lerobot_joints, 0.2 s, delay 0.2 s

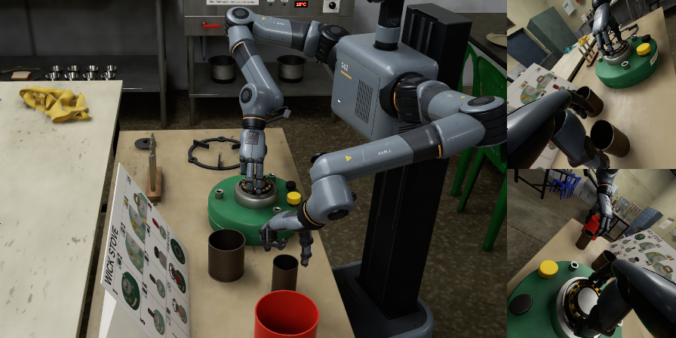R joints 88 56 -94 129 58 -39 48, 448 62 125, -3 2 -100, 50 87 1, 76, tips 17 2 124, 28 96 127, 6 93 125, -14 43 56. L joints 82 103 -95 108 135 -47 -59, 506 375 128, 2 0 -100, -51 86 -1, 76, tips 17 0 124, 28 -93 125, 6 -93 125, -13 -40 67. Torso joints 576. Camera 1021 1336 976, -35 -79 -51, -92 38 4
{"right_j1.pos": 87.6, "right_j2.pos": 55.7, "right_j3.pos": -94.0, "right_j4.pos": 129.0, "right_j5.pos": 57.8, "right_j6.pos": -38.9, "right_j7.pos": 47.8, "right_grip.pos": 79, "right_thumb_x.pos": 16.7, "right_thumb_y.pos": 2.3, "right_thumb_z.pos": 123.6, "right_index_x.pos": 28.0, "right_index_y.pos": 95.9, "right_index_z.pos": 126.6, "right_middle_x.pos": 5.6, "right_middle_y.pos": 92.8, "right_middle_z.pos": 124.5, "right_ring_x.pos": -13.6, "right_ring_y.pos": 43.1, "right_ring_z.pos": 56.3, "left_j1.pos": 82.4, "left_j2.pos": 103.4, "left_j3.pos": -95.0, "left_j4.pos": 108.1, "left_j5.pos": 134.9, "left_j6.pos": -46.9, "left_j7.pos": -59.0, "left_grip.pos": 79, "left_thumb_x.pos": 16.5, "left_thumb_y.pos": -0.2, "left_thumb_z.pos": 123.6, "left_index_x.pos": 27.8, "left_index_y.pos": -92.8, "left_index_z.pos": 124.8, "left_middle_x.pos": 5.6, "left_middle_y.pos": -92.9, "left_middle_z.pos": 124.6, "left_ring_x.pos": -13.1, "left_ring_y.pos": -40.2, "left_ring_z.pos": 66.6, "t1.pos": 575.7}

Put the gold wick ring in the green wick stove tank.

{"right_j1.pos": 87.7, "right_j2.pos": 55.6, "right_j3.pos": -94.1, "right_j4.pos": 128.9, "right_j5.pos": 58.0, "right_j6.pos": -38.9, "right_j7.pos": 47.8, "right_grip.pos": 85, "right_thumb_x.pos": 16.6, "right_thumb_y.pos": -1.4, "right_thumb_z.pos": 123.6, "right_index_x.pos": 28.0, "right_index_y.pos": 98.5, "right_index_z.pos": 125.5, "right_middle_x.pos": 5.6, "right_middle_y.pos": 99.7, "right_middle_z.pos": 124.5, "right_ring_x.pos": -13.4, "right_ring_y.pos": 42.6, "right_ring_z.pos": 56.7, "left_j1.pos": 82.3, "left_j2.pos": 103.3, "left_j3.pos": -95.0, "left_j4.pos": 108.0, "left_j5.pos": 134.9, "left_j6.pos": -46.9, "left_j7.pos": -59.1, "left_grip.pos": 79, "left_thumb_x.pos": 16.7, "left_thumb_y.pos": -0.9, "left_thumb_z.pos": 123.6, "left_index_x.pos": 27.4, "left_index_y.pos": -93.0, "left_index_z.pos": 124.8, "left_middle_x.pos": 5.6, "left_middle_y.pos": -93.4, "left_middle_z.pos": 124.5, "left_ring_x.pos": -13.3, "left_ring_y.pos": -40.4, "left_ring_z.pos": 66.2, "t1.pos": 575.7}
